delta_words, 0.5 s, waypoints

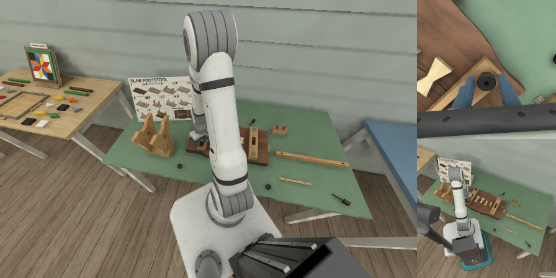R -41 683 464, 0 100 0, -77 0 -64, 38. Base. Camera 777, 0 81 59, 100 0 0

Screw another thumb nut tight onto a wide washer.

R left 1 down 1 away 1 ccw 33
